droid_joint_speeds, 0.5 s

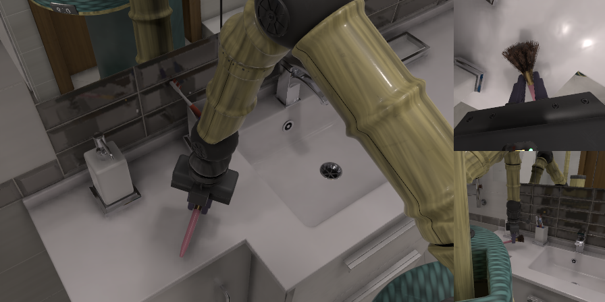R joints 38 54 5 110 -7 6 65, 473 -269 51, 17 -5 -98, -98 6 -17, 17. Torso joints 850. Camera 322 231 833, 12 -63 -76, -98 -19 0

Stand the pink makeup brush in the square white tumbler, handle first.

[0.09, -0.23, -0.09, 0.43, -0.31, -0.74, -0.27, 1.00, 0.000]
